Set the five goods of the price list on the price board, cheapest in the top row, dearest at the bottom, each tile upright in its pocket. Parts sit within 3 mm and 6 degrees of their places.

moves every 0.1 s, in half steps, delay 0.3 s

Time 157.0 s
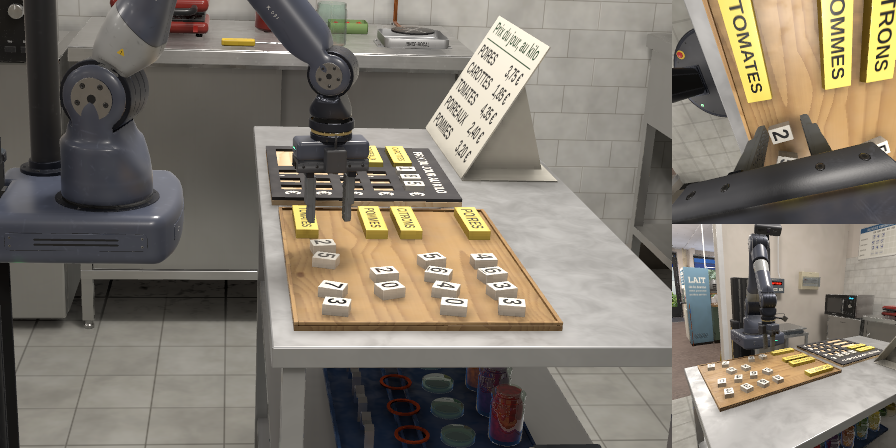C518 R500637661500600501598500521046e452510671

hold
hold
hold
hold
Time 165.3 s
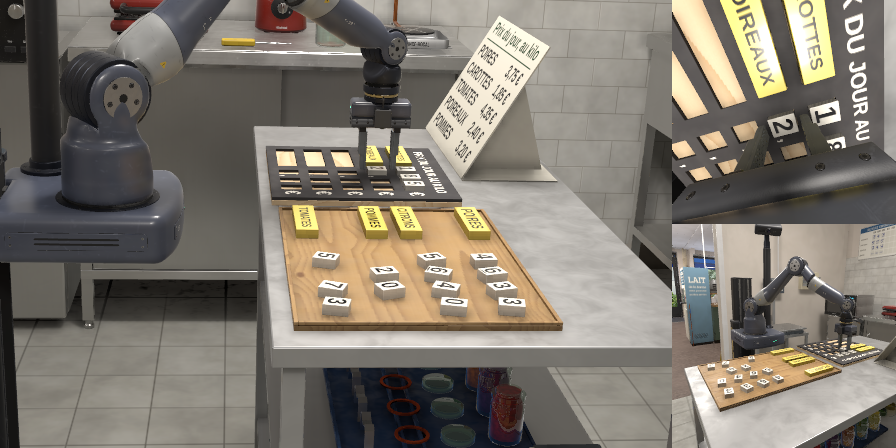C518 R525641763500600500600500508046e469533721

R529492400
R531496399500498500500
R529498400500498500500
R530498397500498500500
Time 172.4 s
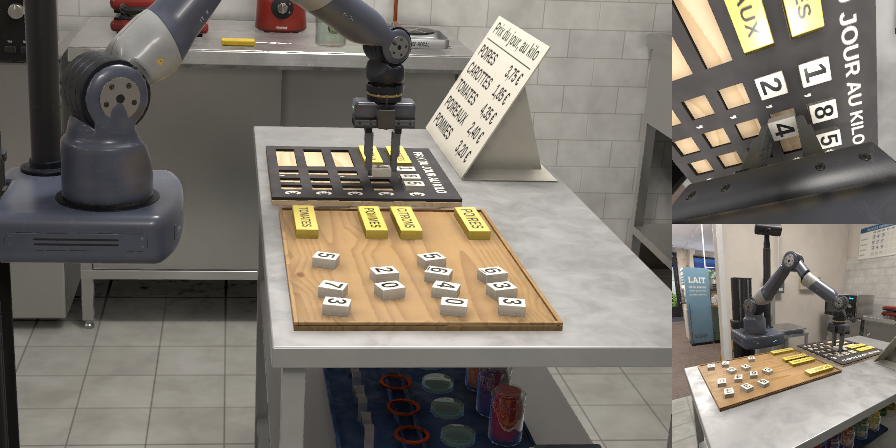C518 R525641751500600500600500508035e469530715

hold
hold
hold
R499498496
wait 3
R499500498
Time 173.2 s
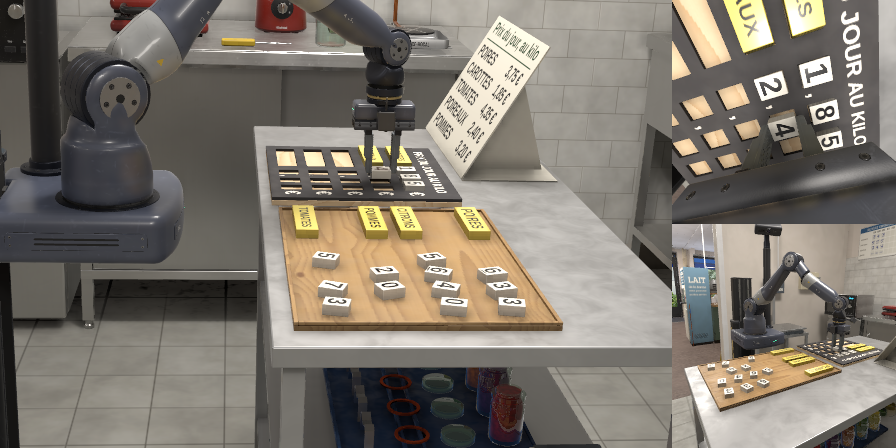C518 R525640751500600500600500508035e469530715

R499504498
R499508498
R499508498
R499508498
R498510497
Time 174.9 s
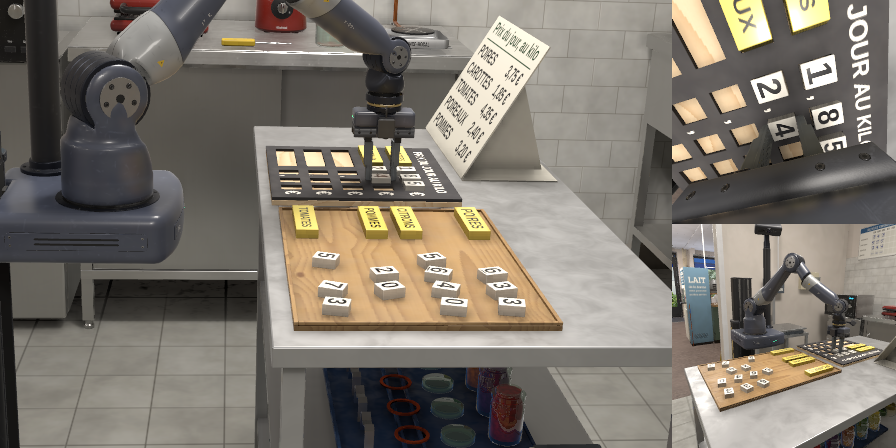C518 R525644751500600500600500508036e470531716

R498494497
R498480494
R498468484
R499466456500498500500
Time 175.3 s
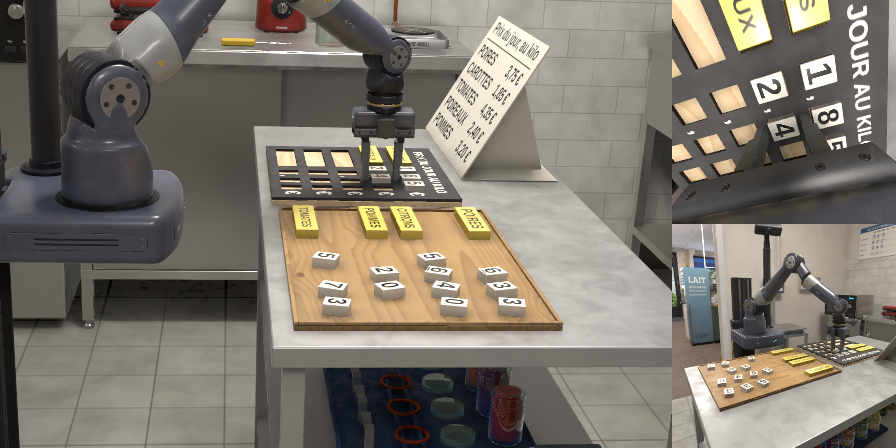C518 R525644751500600500600500508046e470531716

R499470426500494500500
R497480404500492500500
R497488397500492500500
R496494392500494500500
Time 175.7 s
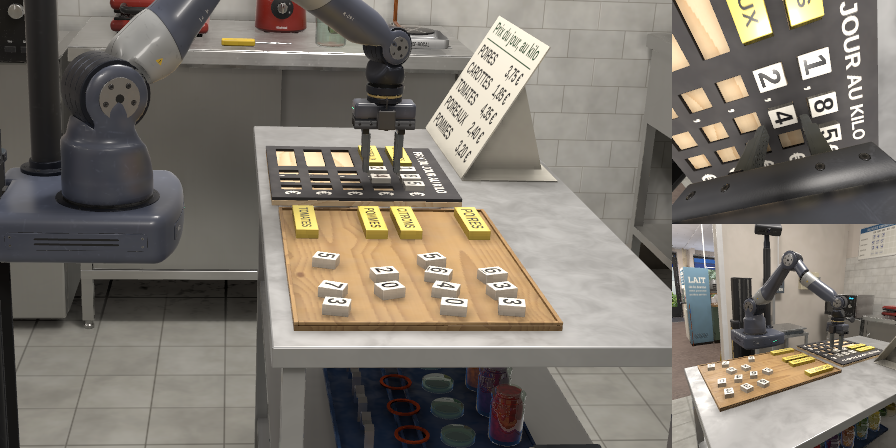C518 R525638745500600500600500509046e467526710

R496498392500494500500
R498498391500492500500
R499498393499492498500
R496500392497492500500
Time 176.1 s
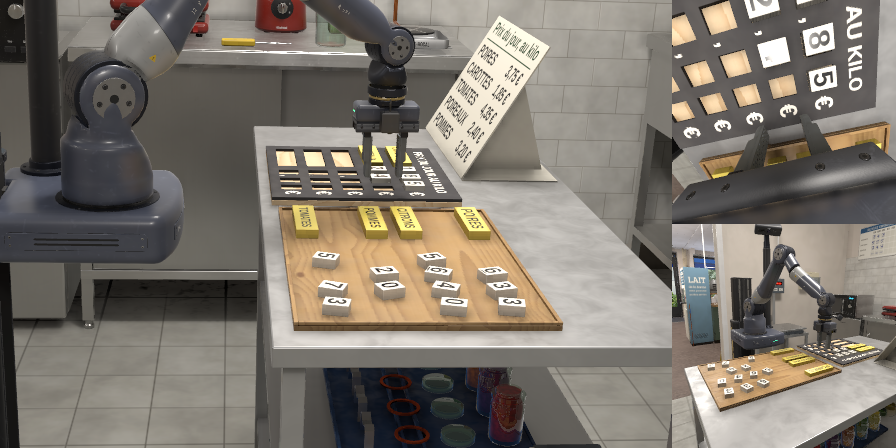C518 R525636722500600500599500515046e466520698

R496500392497492500500
R498498391500492500500
R498498391500492500500
R498498391497492500500
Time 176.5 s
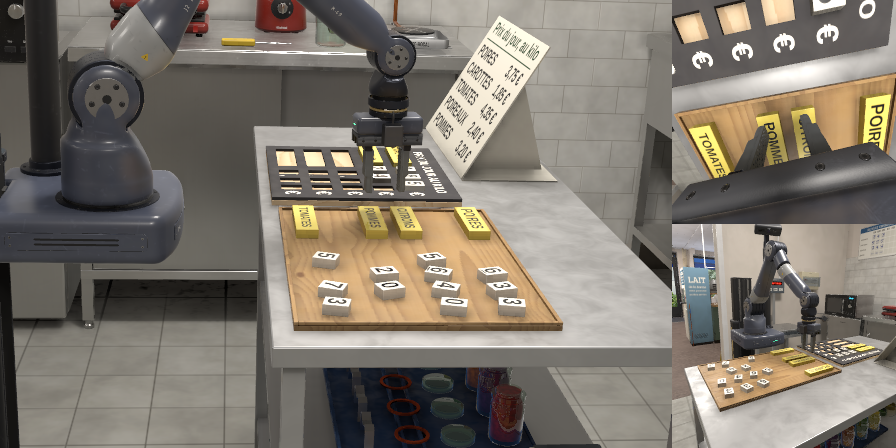C518 R524636696500600500598500522046e465517687

R497498394497494500500
R497498394500494500500
R496500392500492500500
R497500394499492498500
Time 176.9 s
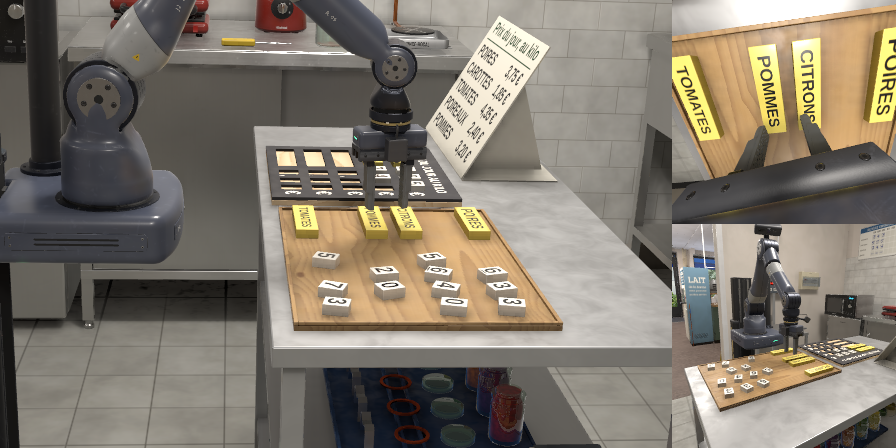C518 R524636676500600500596500527046e464517676

R496500392497492500500
R496498392498492501500
R497500394500492500500
R499500393499492498500
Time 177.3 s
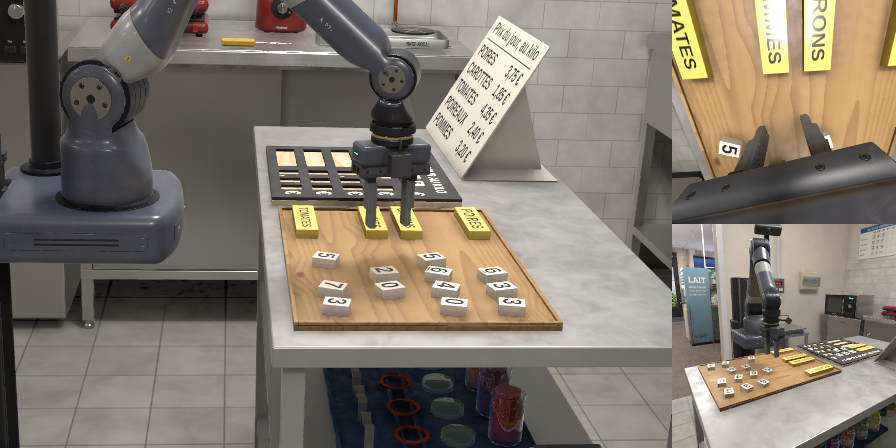C518 R523636652500600501595499532046e465518665

R497504397497494500500
R496506405497494500500
R496512422500494500500
R499518448500496500500
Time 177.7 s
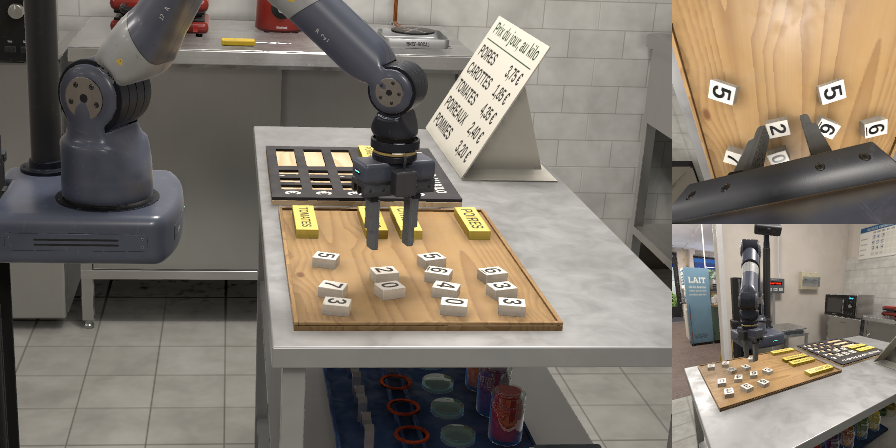C518 R523636629500600500593500538046e465522654

R499520473
hold
hold
R498498501
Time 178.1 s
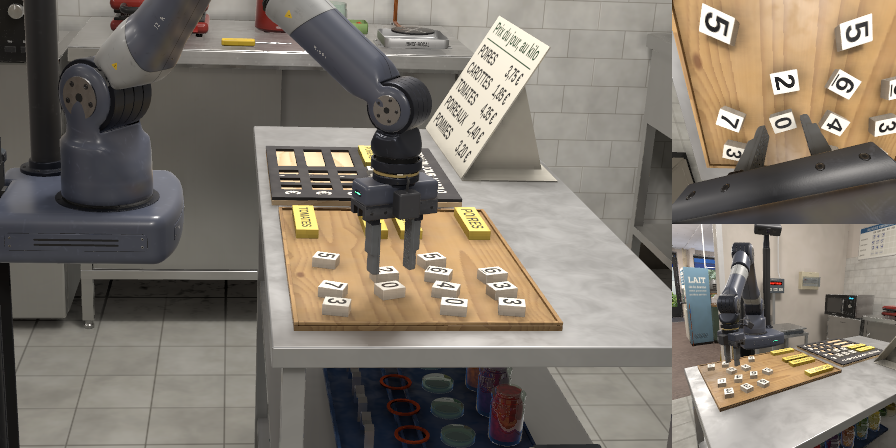C518 R522640614500600501591500541046e467526647

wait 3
R500500503
hold
R500500503500498500500
R498498501
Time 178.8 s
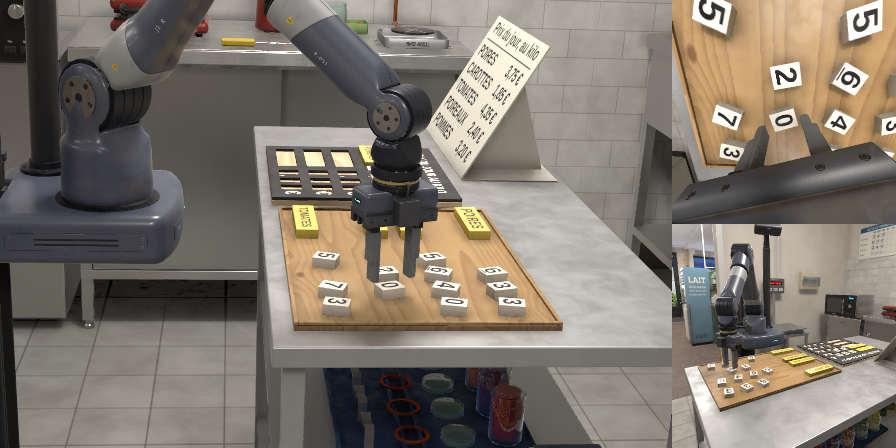C518 R522640614500600500591500541046e467526647

hold
hold
R497504502
R497512502
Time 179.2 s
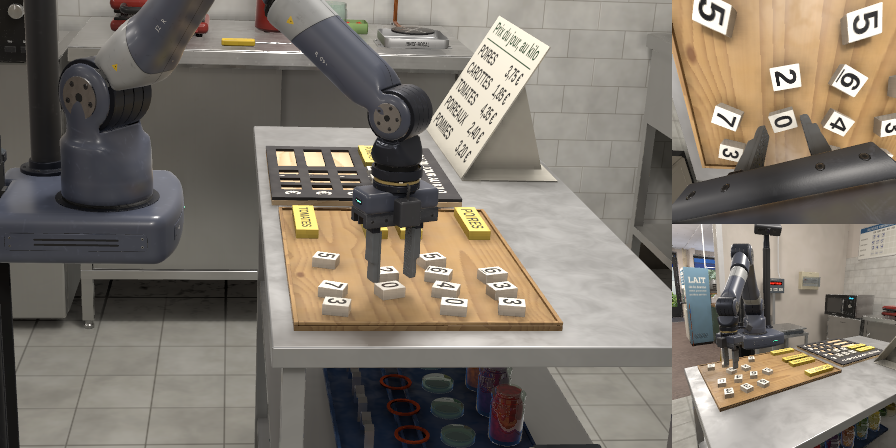C518 R522640614500600500591500542046e467526647

R497518502
R497520502
R498516501
hold
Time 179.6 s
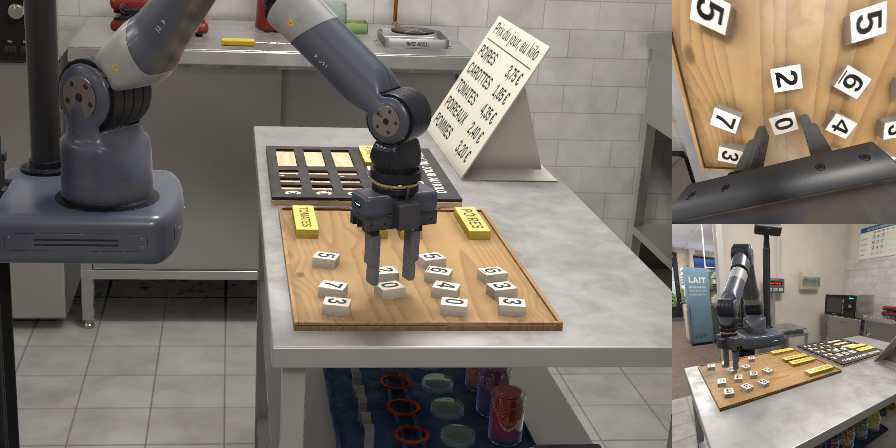C518 R522643615500600500591500542046e468527647

hold
R497498500500500500480
hold
hold
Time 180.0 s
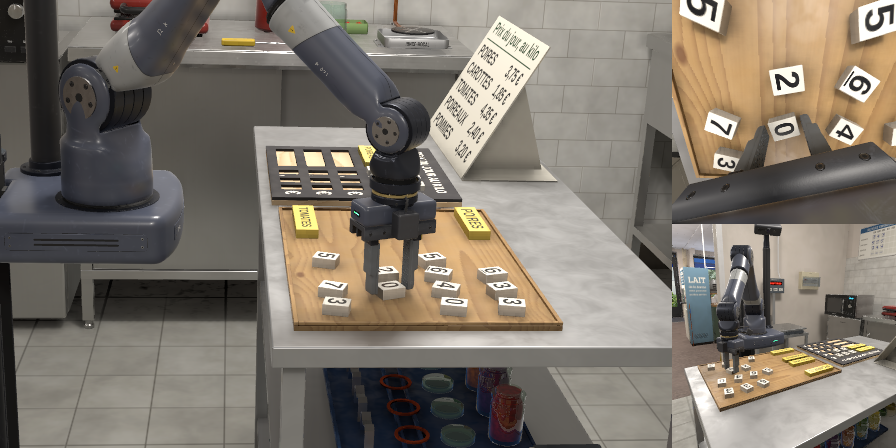C518 R522645615500600500591500542046e469528646

hold
hold
R500488503
R500472503
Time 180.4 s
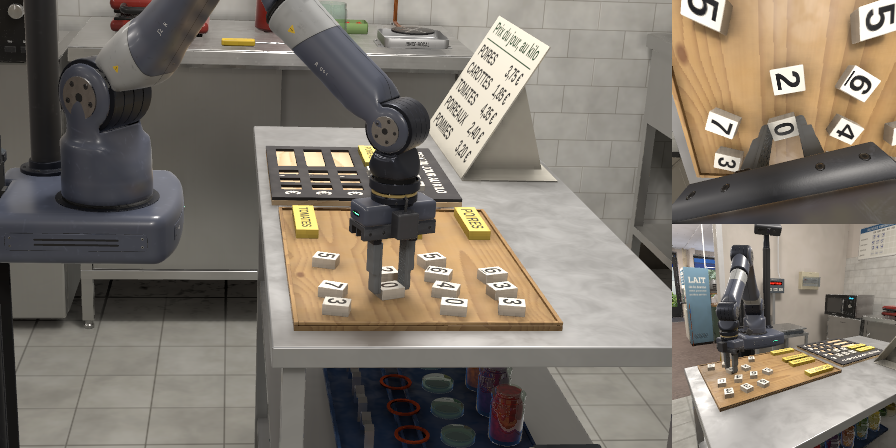C518 R522645615500600500591500542035e469528646

R500460523500502500500
R500456553500506500500
R500462580500508500500
R501476597500508500500
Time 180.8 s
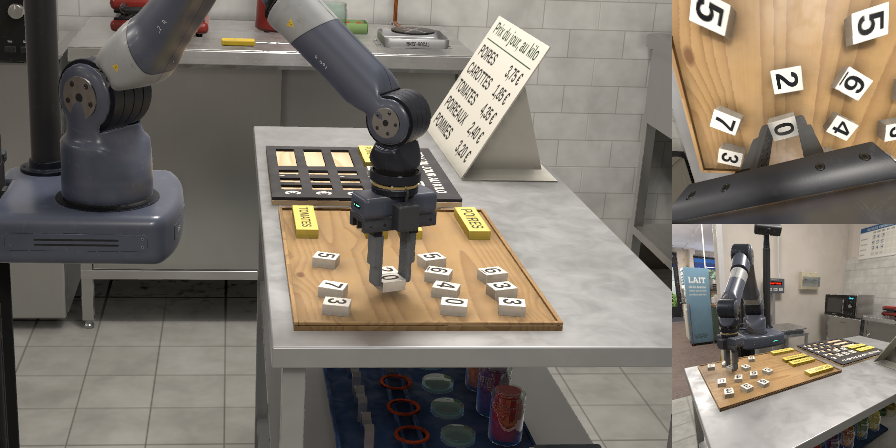C518 R522640616500600500591500541035e467525648

R501488607500508500500
R502496609500508500500
R502498609502508499500
R502498609503508500500
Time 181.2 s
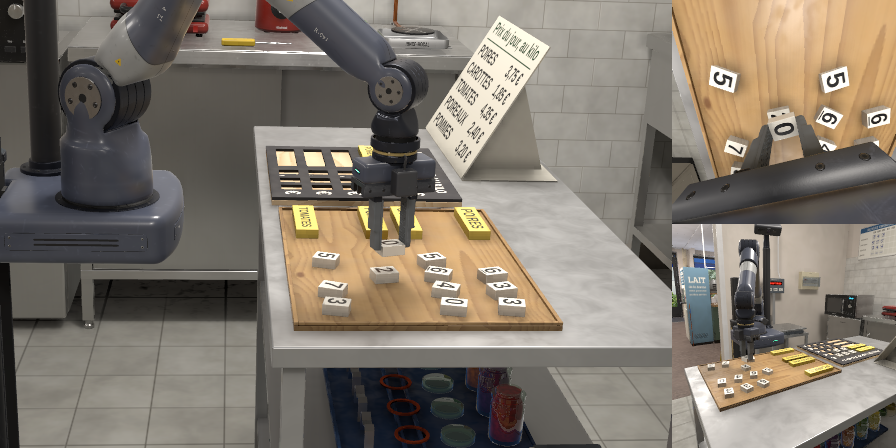C518 R523634636500600499593500536035e464519660

R502500609503508500500
R501500610500508500500
R502498609500508500500
R502498609503508500500
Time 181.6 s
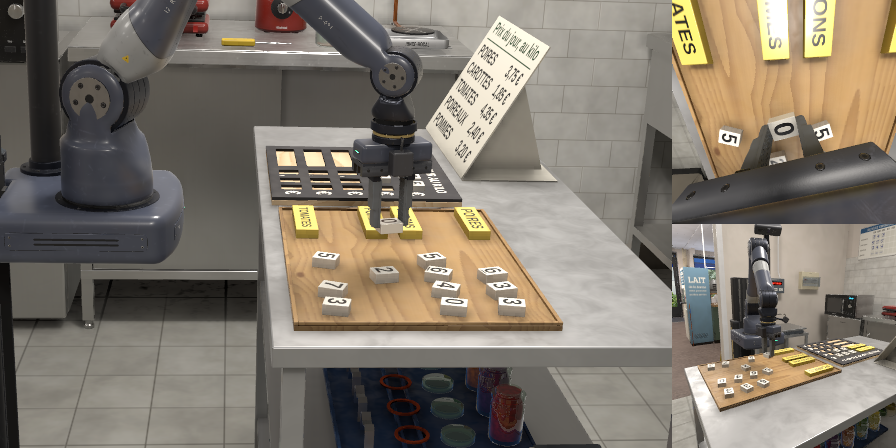C518 R524634660500600500595500530035e464517671

R502500609503510500500
R500500606502510499500
R501498607502508499500
R502498609500508500500
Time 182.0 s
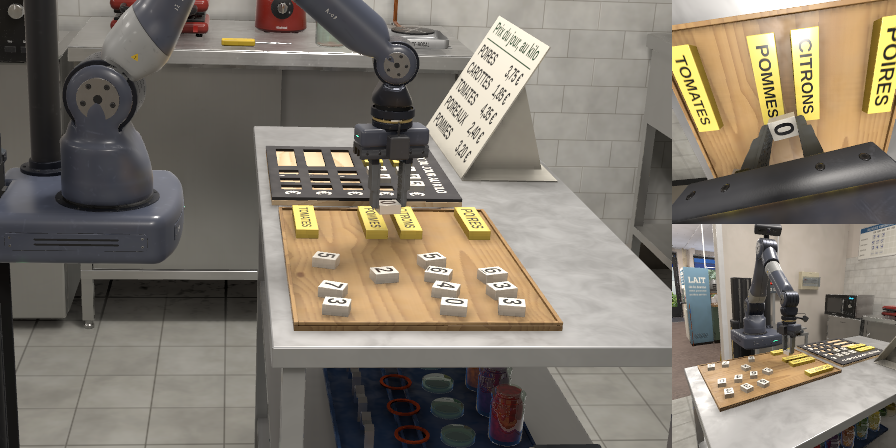C518 R524634687500600500597500522035e464517682

R503500606501508502500
R501500607503508500500
R501500607502508499500
R502502609502508499500
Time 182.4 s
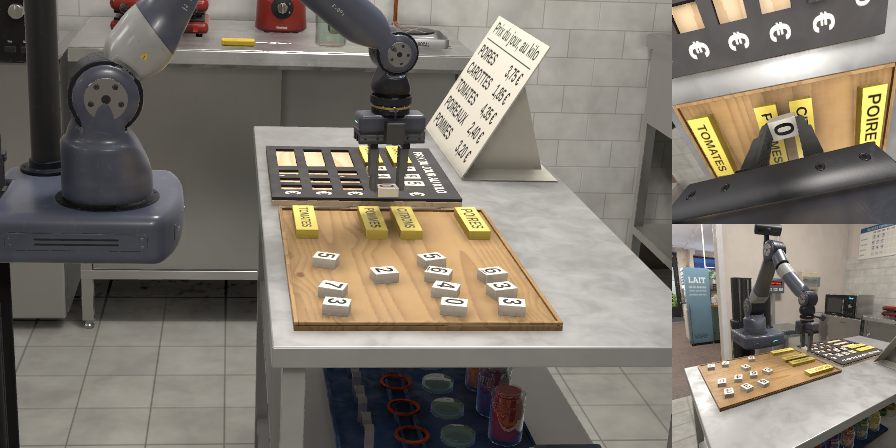C518 R525634708500600499599500517035e465518693

R501508597501508502500
R500514590501506502500
R500520563502506499500
R500526530
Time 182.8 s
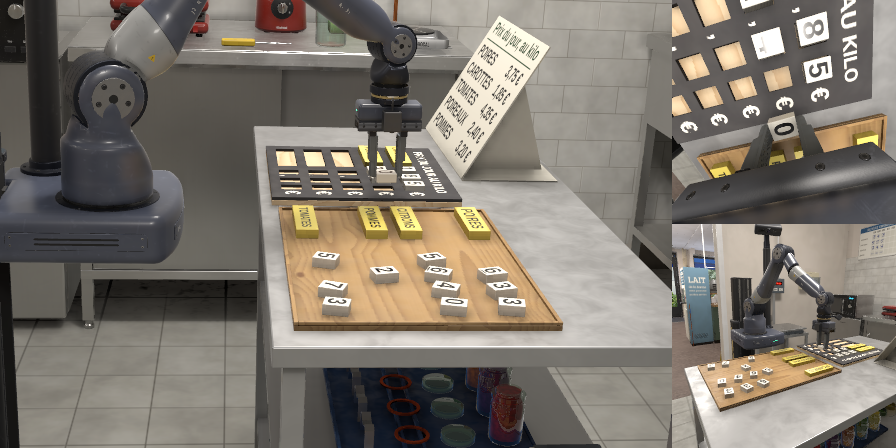C518 R526636733499600499599501510035e467523704

R499520508
hold
hold
hold
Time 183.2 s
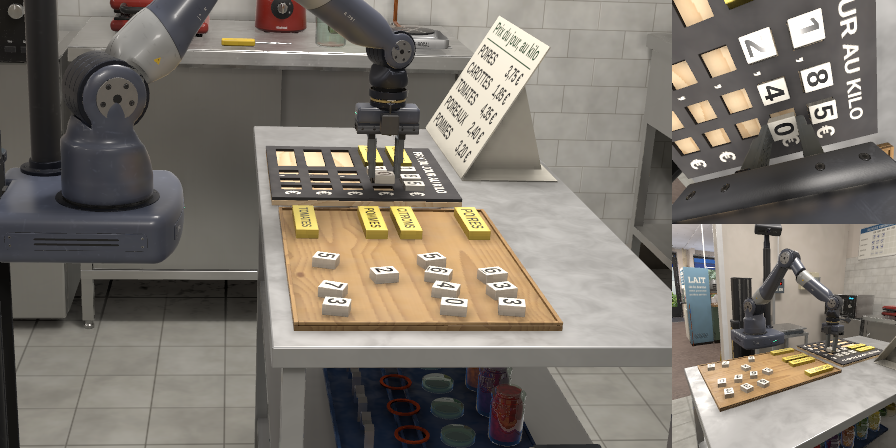C518 R526640740500600500600500508035e469527710

hold
R499498496
R498498494
R499498496
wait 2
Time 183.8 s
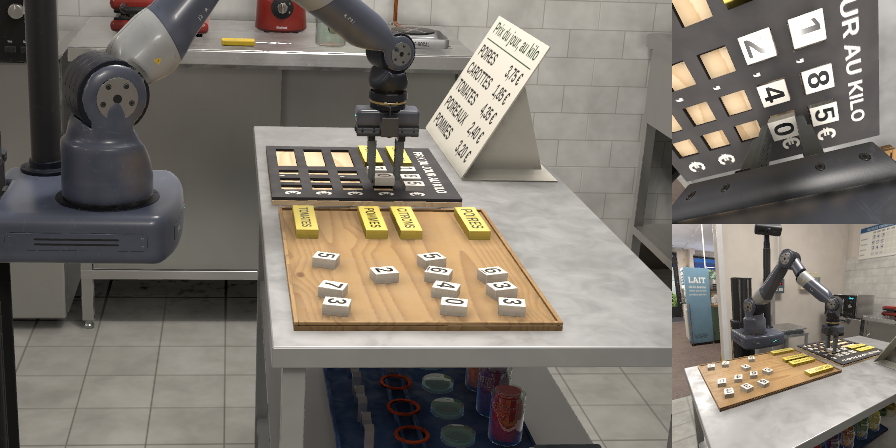C518 R526641740500600500600500508035e469527710

hold
R498502497
R498506497
R499508498
R497508500
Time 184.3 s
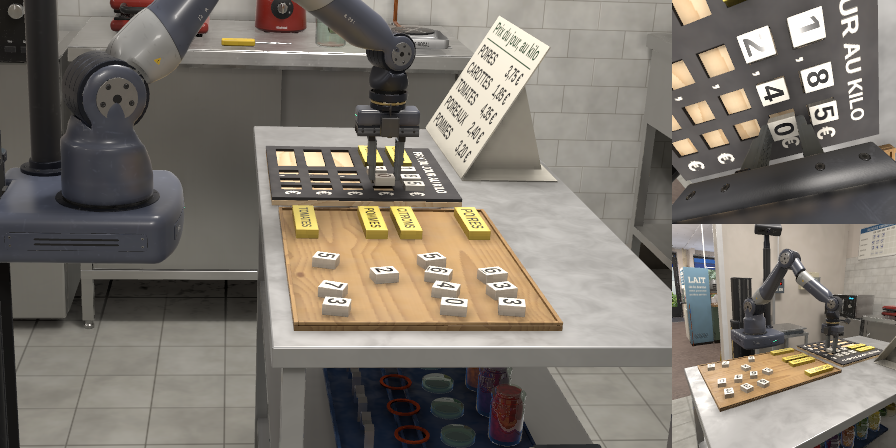C518 R526641740500600500600500508035e469527710

R497508500
R499510498
R499508498
R499504498
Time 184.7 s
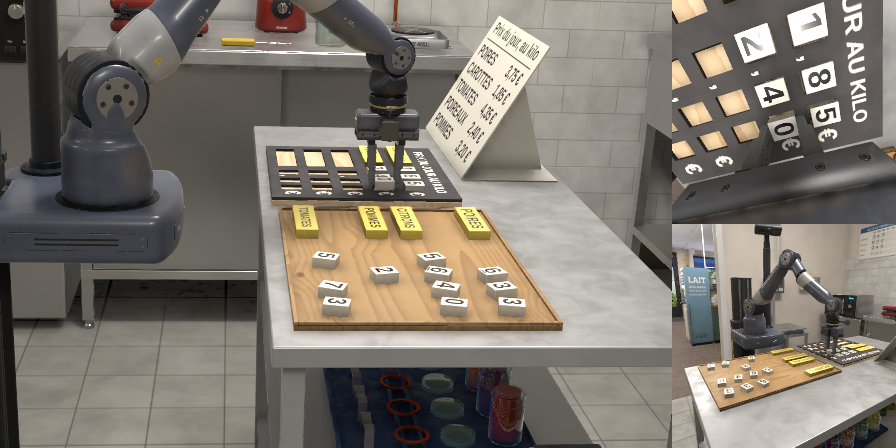C518 R526643740500600500600500508035e470528710

hold
hold
R499502498500500500511
hold
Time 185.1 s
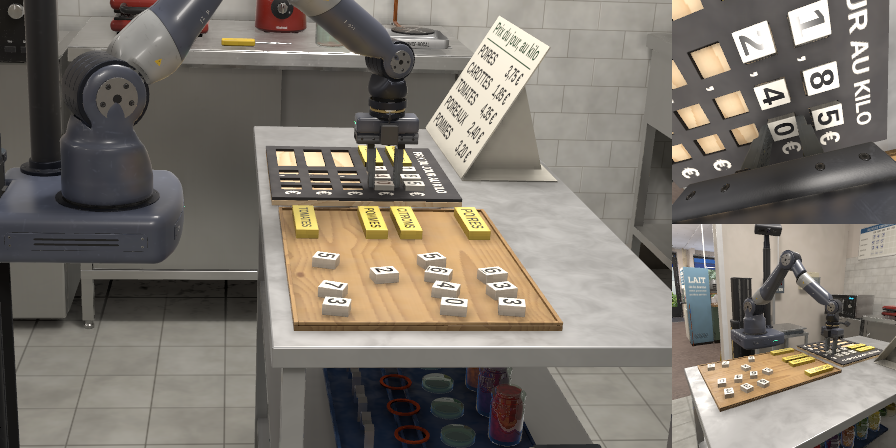C518 R526644740500600500600500508035e470529710

hold
hold
R498494497
R498478494
R495464484
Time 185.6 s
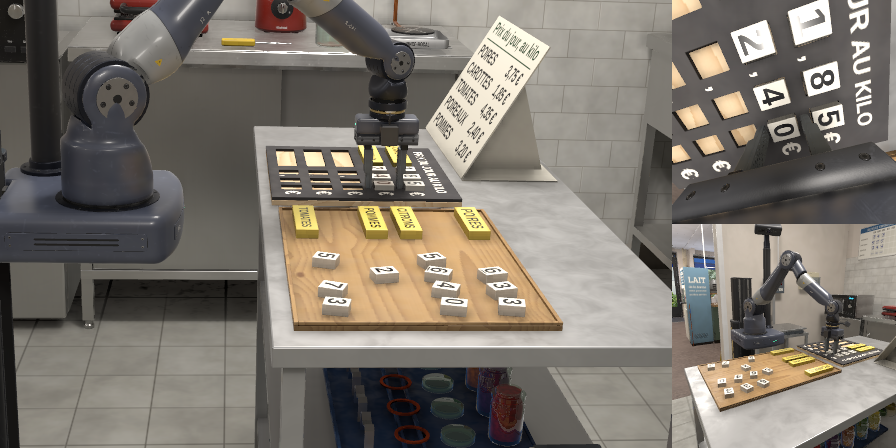C518 R526644740500600500600500508046e471529711

R491462454
R486470422
R483480402
R481490392
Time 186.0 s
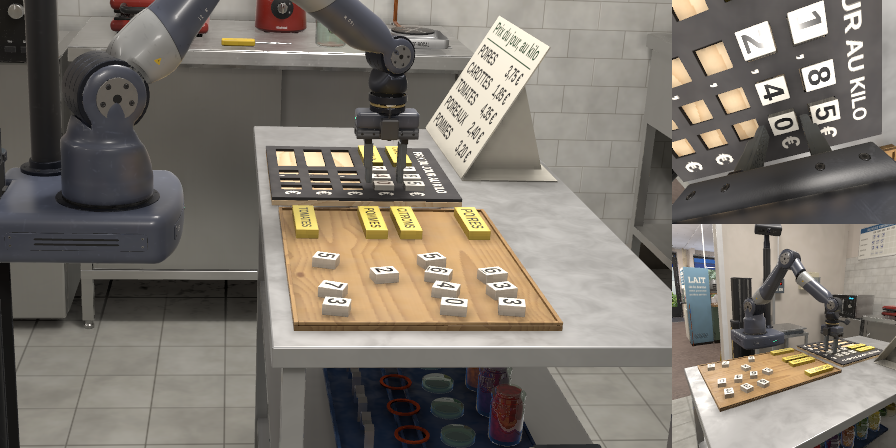C518 R526640737500600500600500508046e468525707

R480496387
R481500389
R483506398
R484512409
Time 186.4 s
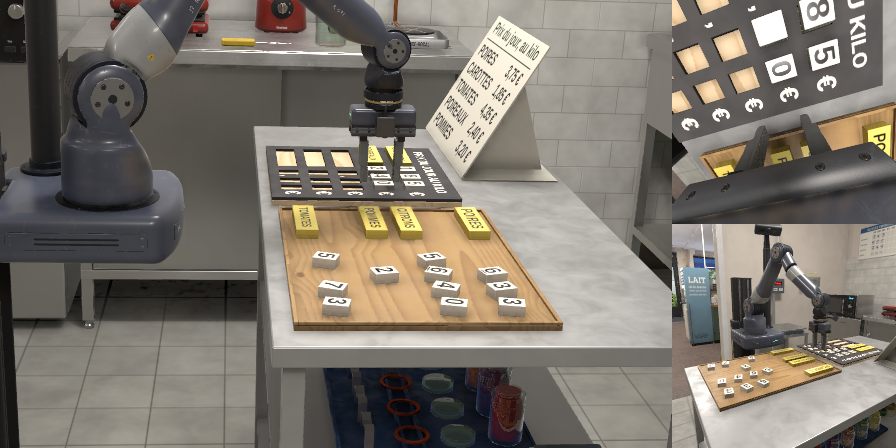C518 R521636713500600500600500508046e464518695

R488516438
R493520465
R498514487
hold
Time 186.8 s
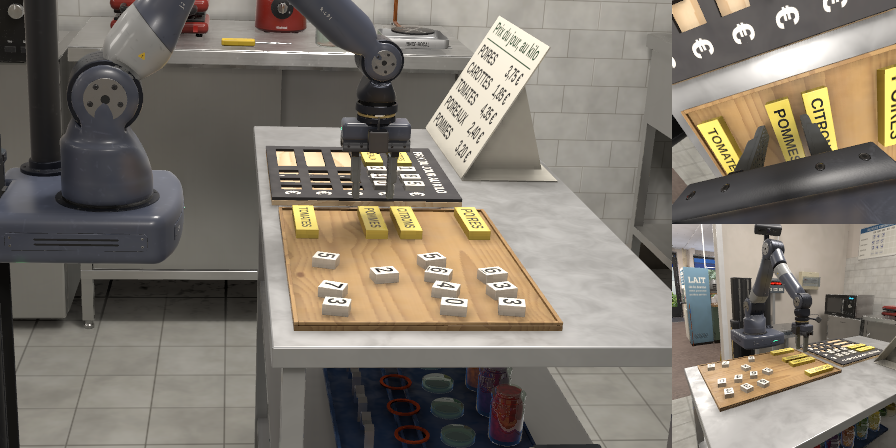C518 R518638695500600501600500508046e463516686

R497498500
hold
R499500498
R503508498500502500500
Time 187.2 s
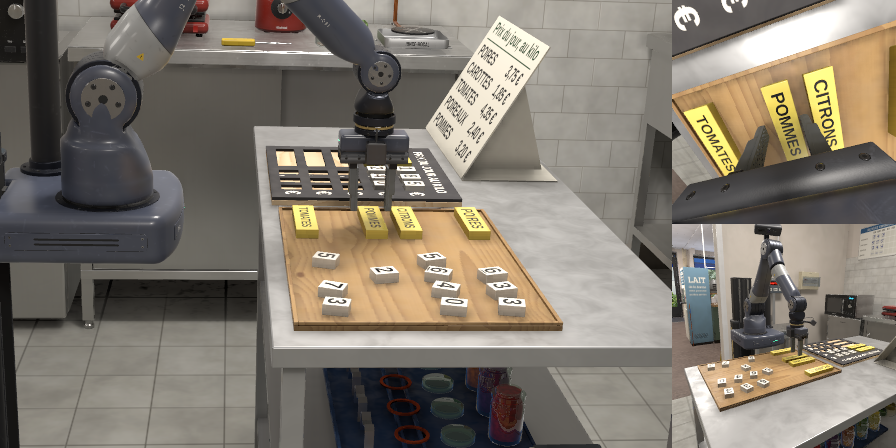C518 R518640693500600500600500508046e464517686

R505516496
R503520498
R500518500
R500510500
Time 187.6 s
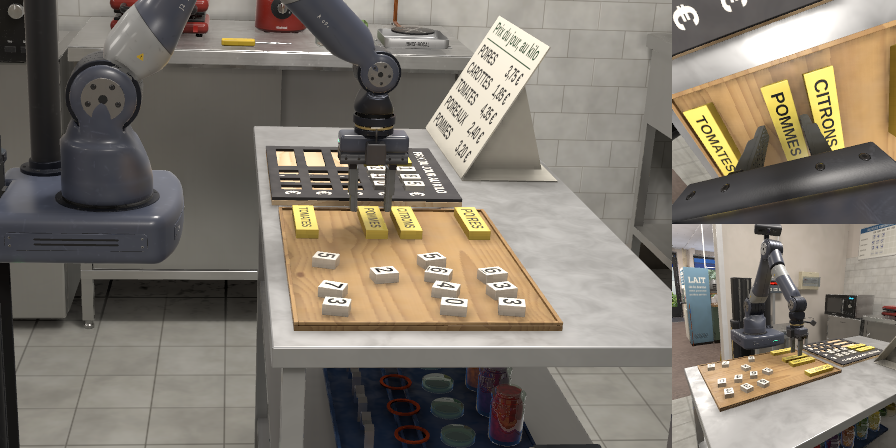C518 R518642692500600500600500508046e466518686

R497504500
hold
hold
R499498498500500500480
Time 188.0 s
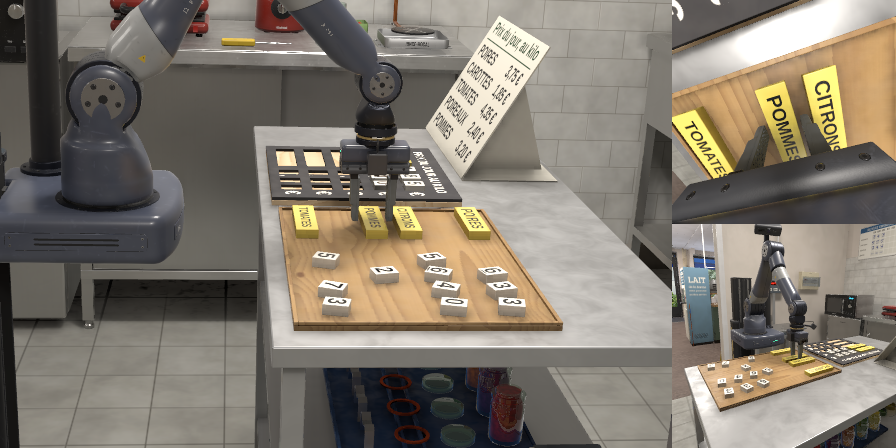C518 R519645692500600500600500507046e467519686

hold
hold
hold
hold
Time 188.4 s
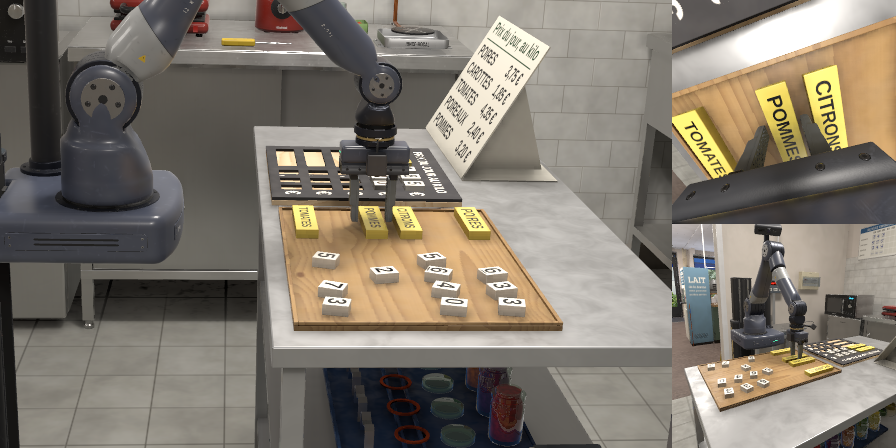C518 R519645692500600500600500507036e467519686

R500500500
R500496500
R498484501
R498468507
R494456532
R492454559
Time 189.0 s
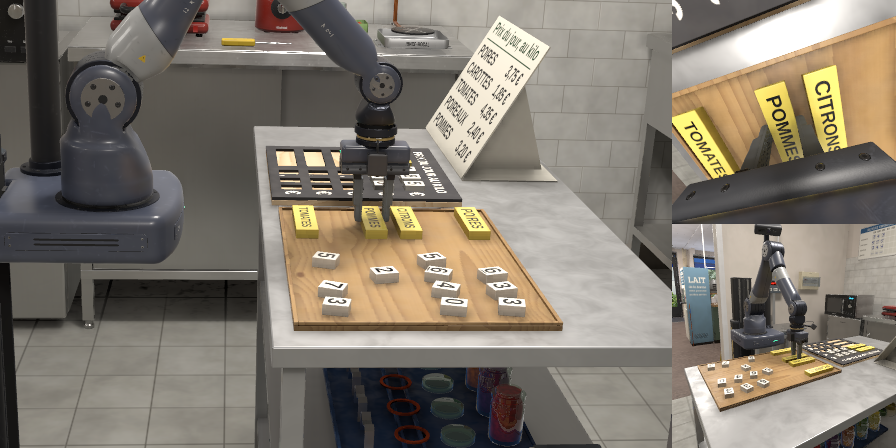C518 R519644693500600500600500507035e467519686

R489466581
R487482598
R485492606
R487496605
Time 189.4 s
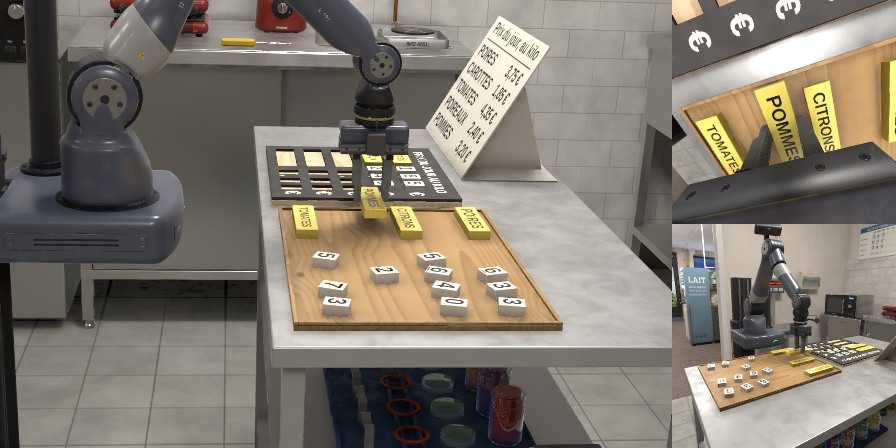C518 R518636702500600500600500507035e461515691

R486498604
R487500605
R485498606
R484498605
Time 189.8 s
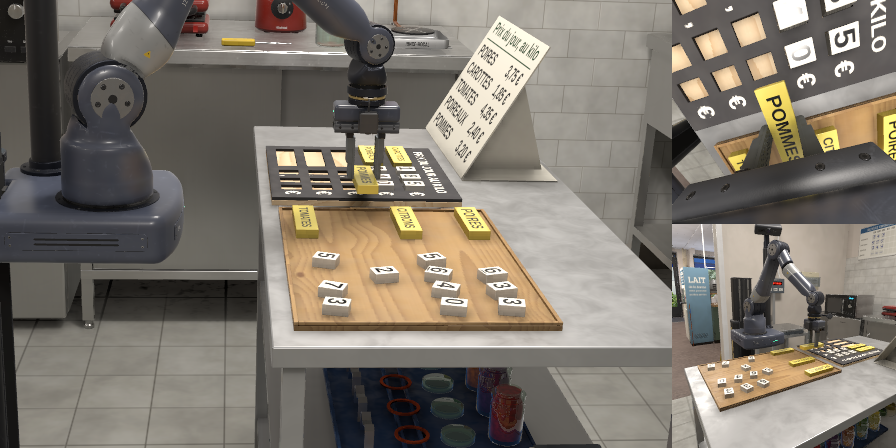C518 R515634724500600499600500507035e460517702

R487498605
R489500604
R487500605
R486498604
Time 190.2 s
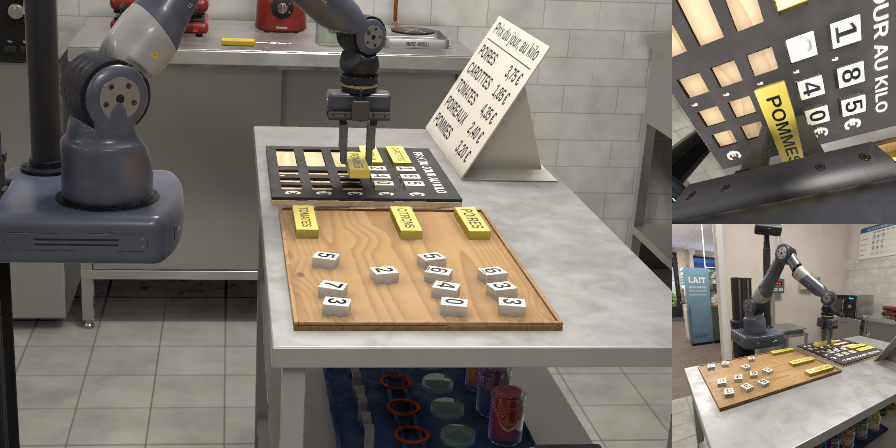C518 R513634748500600499600500507035e459521713

R486500604
R487504602
R488510590
R490516576
